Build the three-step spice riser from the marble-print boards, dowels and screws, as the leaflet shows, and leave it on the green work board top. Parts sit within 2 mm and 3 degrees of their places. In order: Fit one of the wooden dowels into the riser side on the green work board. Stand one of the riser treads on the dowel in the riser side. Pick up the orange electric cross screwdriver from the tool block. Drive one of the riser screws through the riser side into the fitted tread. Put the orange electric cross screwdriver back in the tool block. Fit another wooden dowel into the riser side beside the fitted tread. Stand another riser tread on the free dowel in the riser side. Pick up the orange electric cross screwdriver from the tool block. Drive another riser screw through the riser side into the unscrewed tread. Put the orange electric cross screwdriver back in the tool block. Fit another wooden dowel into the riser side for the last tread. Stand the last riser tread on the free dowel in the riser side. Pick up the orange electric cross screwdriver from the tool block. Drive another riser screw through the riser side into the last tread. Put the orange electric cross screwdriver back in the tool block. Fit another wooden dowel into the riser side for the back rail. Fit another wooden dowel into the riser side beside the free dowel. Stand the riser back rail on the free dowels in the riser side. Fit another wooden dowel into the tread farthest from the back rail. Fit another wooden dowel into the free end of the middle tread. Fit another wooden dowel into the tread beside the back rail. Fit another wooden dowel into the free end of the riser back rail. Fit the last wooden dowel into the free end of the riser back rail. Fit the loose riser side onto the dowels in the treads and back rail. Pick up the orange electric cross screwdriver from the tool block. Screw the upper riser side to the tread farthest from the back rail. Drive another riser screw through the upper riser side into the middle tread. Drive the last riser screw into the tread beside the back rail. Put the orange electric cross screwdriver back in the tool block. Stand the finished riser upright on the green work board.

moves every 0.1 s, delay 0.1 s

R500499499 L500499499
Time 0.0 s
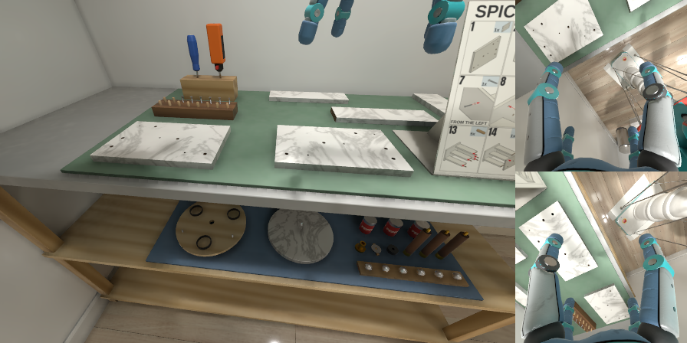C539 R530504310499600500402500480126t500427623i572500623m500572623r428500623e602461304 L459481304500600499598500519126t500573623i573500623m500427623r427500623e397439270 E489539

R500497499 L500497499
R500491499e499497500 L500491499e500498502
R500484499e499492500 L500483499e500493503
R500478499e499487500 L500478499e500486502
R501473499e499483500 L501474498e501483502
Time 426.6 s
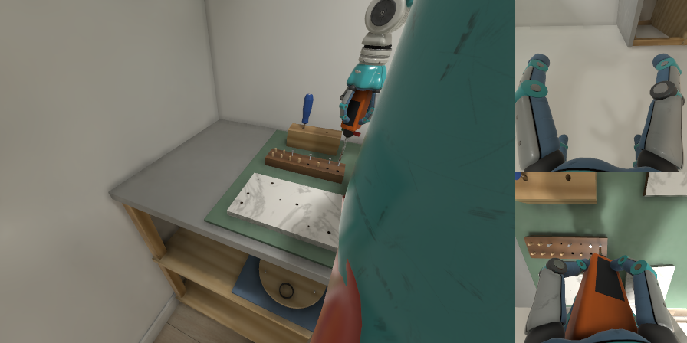C537 R565549373500600500538500407038t500472621i526500622m500523622r474500622e597443335 L374552218499500600571570501126t500586615i586500615m500414615r414500615e403495131 E443537

R501486500
R500477499
R500474497
R501477499
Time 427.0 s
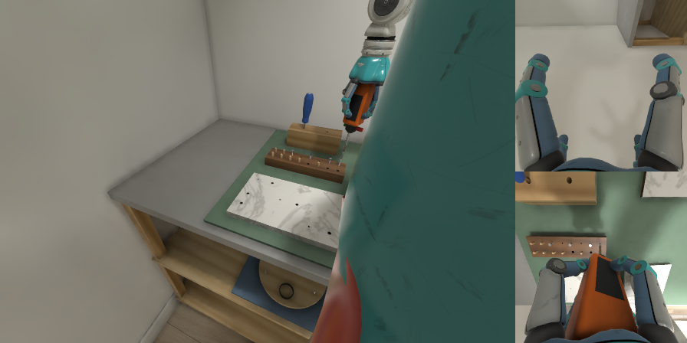C537 R565544372500600499538499407038t500472621i526500622m500523622r474500622e599441331 L374552218499500600571570500126t500586615i586500615m500414615r414500615e403494130 E443537

R501486501
R500494500
hold
hold
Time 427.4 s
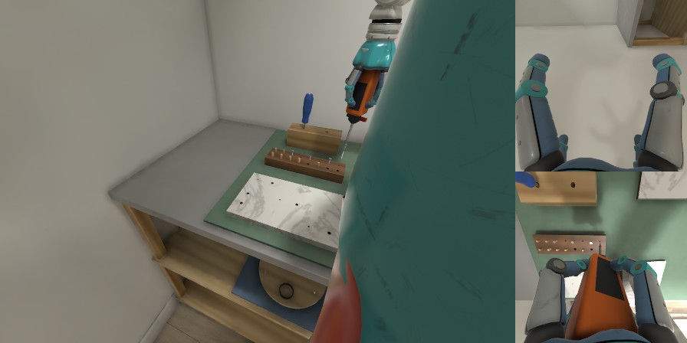C537 R565538372500600499538499407038t500472621i526500622m500523622r474500622e601439328 L374552218499500600571570500126t500586615i586500615m500414615r414500615e403494130 E443537

hold
R498493499
R495485498e505500494
R490475496e507499491
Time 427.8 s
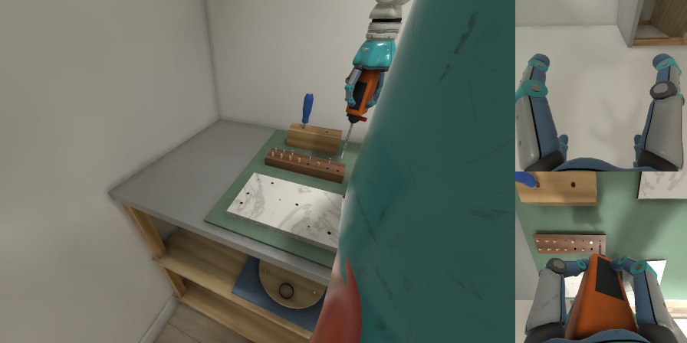C537 R565538372500600500538499407038t500472621i526500622m500523622r474500622e601439328 L374552218499500600571570500126t500586615i586500615m500414615r414500615e403494130 E443537

R486465494e507497489
R482456493e506496489
R478449493e505497490
R478448492
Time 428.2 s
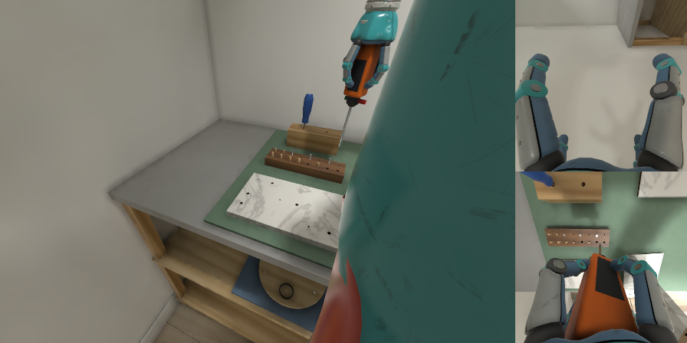C537 R559524370501600500538500407038t500472621i526500622m500523622r474500622e604438323 L374552218499500600571570500126t500586615i586500615m500414615r414500615e403495130 E443537

R479450492
R479451492
R479452493
R480452493499500501500e496503509
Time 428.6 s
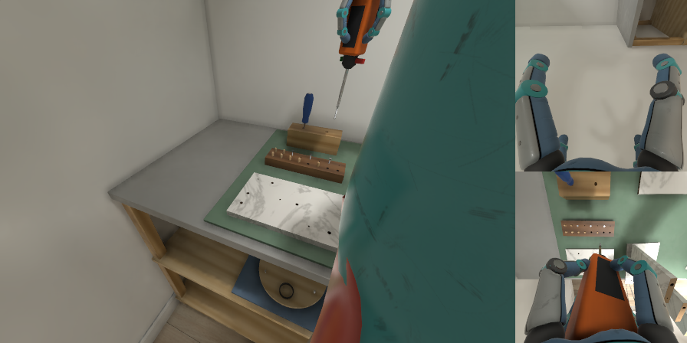C537 R550502367501600500538500407038t500472621i526500622m500523622r474500622e605437321 L374552218499500600571570500126t500586615i586500615m500414615r414500615e403494130 E443537

R479451493e494505513
R479449493
R479448492
R480454493
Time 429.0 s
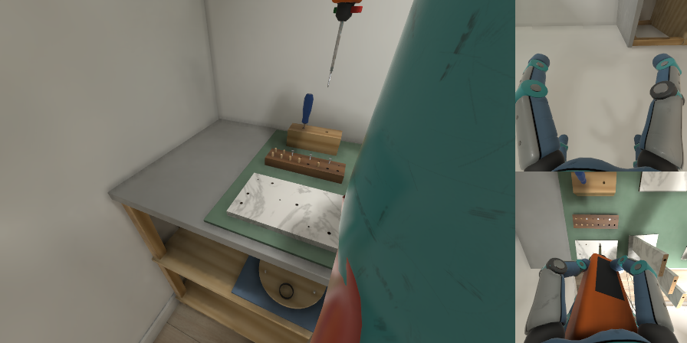C537 R540482365500600500538500407038t500472621i526500622m500523622r474500622e601438326 L374552218499500600571570500126t500586615i586500615m500414615r414500615e403495130 E443537

R483461494
R489472496500499500500
R494482497
R498490498
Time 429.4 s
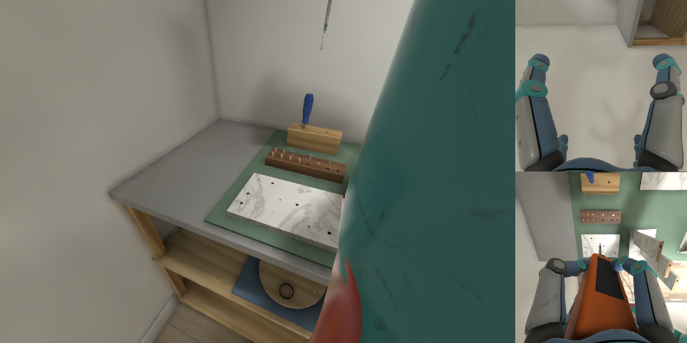C537 R533465362500600500538500408038t500472621i526500622m500523622r474500622e595439334 L374552218499500600571570500126t500586615i586500615m500414615r414500615e403495130 E443537

hold
hold
hold
hold
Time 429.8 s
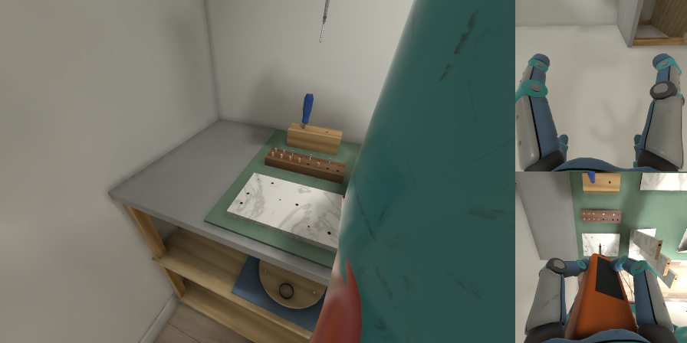C537 R533463362500600500538500408038t500472621i526500622m500523622r474500622e593439336 L374552218499500600571570500126t500586615i586500615m500414615r414500615e403494130 E443537

hold
B497500493
B491500482
B485500467
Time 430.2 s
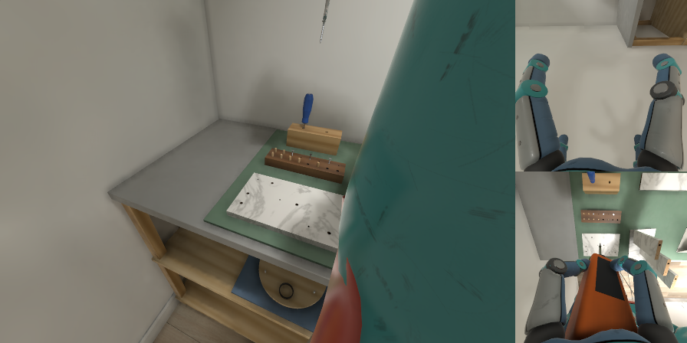C537 R532464362500600500538500408038t500472621i526500622m500523622r474500622e594439335 L374552218499500600571570500126t500586615i586500615m500414615r414500615e404494130 E443537

R506497496 L504497499 B479500454
B474499443
B471498433
R500498501 L499500501 B468498420
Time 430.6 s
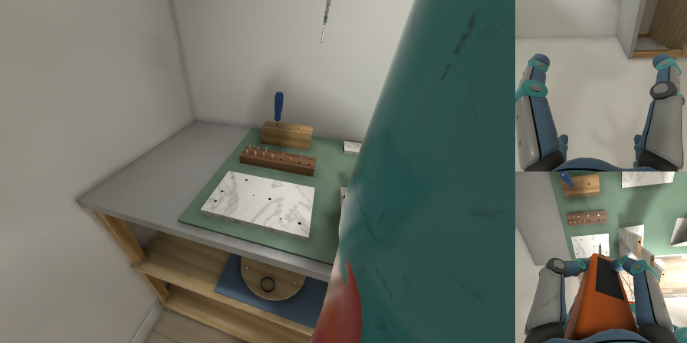C537 R533463362500600500538500408038t500472621i526500622m500523622r474500622e594439335 L374552218499500600571570500126t500586615i586500615m500414615r414500615e403495131 E443537

R501498500500501500500 B466498410
L501498500 B465497406
B466496402
R500498500 B468495400
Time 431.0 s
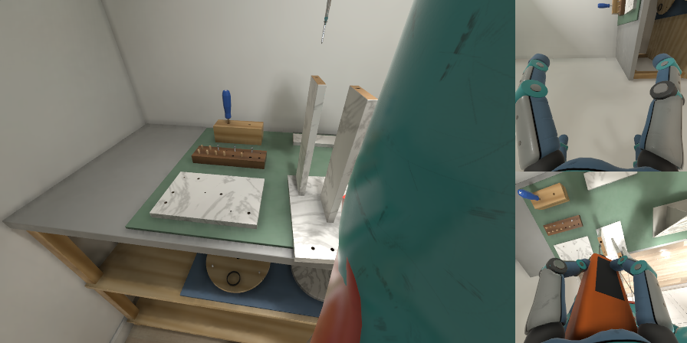C537 R533464362500600500537500407038t500472621i526500622m500523622r474500622e594439335 L374552219499500600571570500126t500586615i586500615m500414615r414500615e403495131 E443537

B471495404
B475494412
B480493422
R498498500 L499500499 B485492435
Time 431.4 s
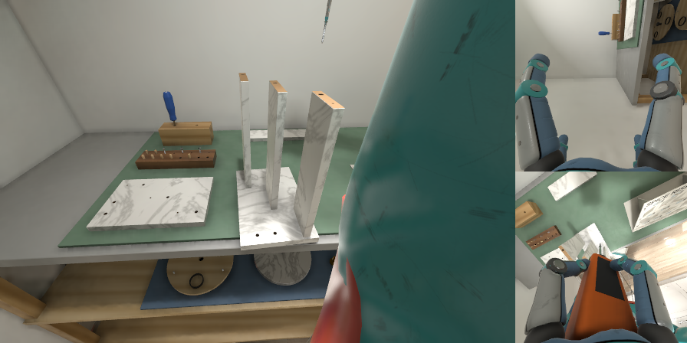C537 R533464362500600500537500407038t500472621i526500622m500523622r474500622e594439335 L374552219499500600571570500126t500586615i586500615m500414615r414500615e403495131 E443537

R497499502 B491492452
L499500499 B497491468
L499499499 B502491478
R497498500 B505491480
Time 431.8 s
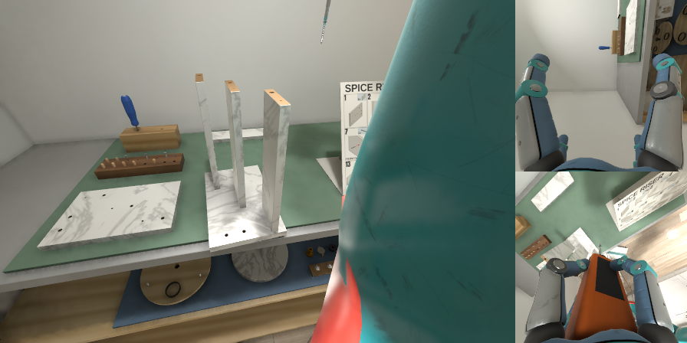C537 R533464362500600500537500407038t500472621i526500622m500523622r474500622e593439335 L374552219499500600571570500126t500586615i586500615m500414615r414500615e403495131 E443537

B508490474
B510489467
R501498501 B512488462
B514487458
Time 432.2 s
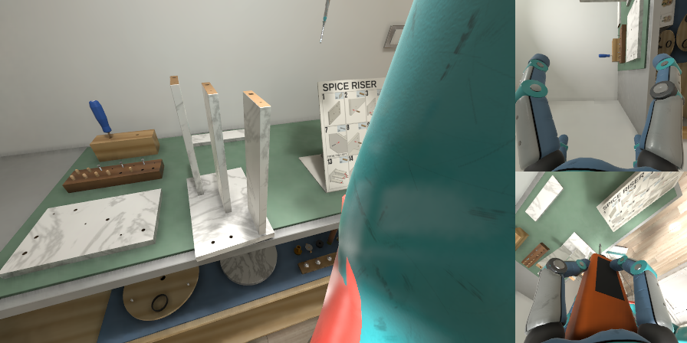C537 R533463362500600500537500407038t500472621i526500622m500523622r474500622e593439336 L374552218499500600571570500126t500586615i586500615m500414615r414500615e403495131 E443537

B517486450
R501498500 B518485447
B518484444
L500499500 B519483440
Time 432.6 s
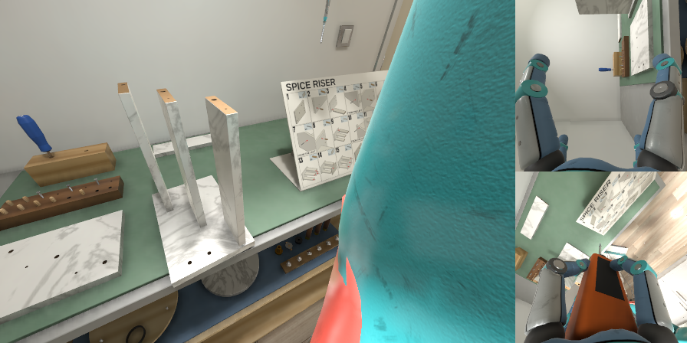C537 R533464362500600500537500407038t500472621i526500622m500523622r474500622e594439335 L374552218499500600571570500126t500586615i586500615m500414615r414500615e403495130 E443537

L500499500 B519481441
B518479442
B517478443
B517476447
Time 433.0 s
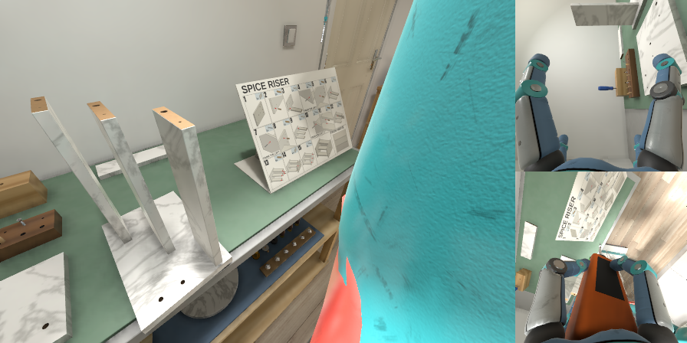C537 R533464362500600500537500407038t500472621i526500622m500523622r474500622e594439335 L374552218499500600571570500126t500586615i586500615m500414615r414500615e403495131 E443537

B515474455
B512473462
B509471469
B507470481
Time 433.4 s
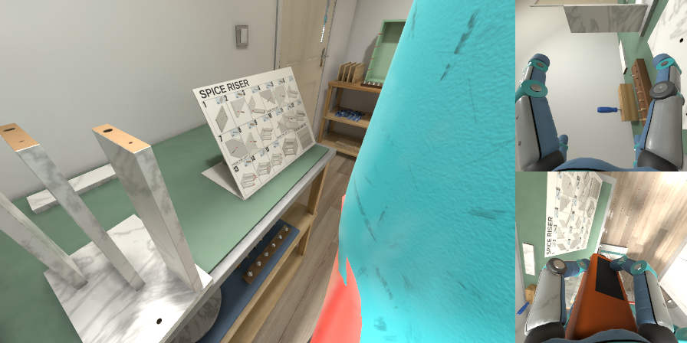C537 R533464362500600500537500407038t500472621i526500622m500523622r474500622e594439335 L374552218499500600571570500126t500586615i586500615m500414615r414500615e403495131 E443537

R500497499500499500500 L501499498 B504468492
R499498500 B501467502
R499498499 L501499498 B499467507
hold
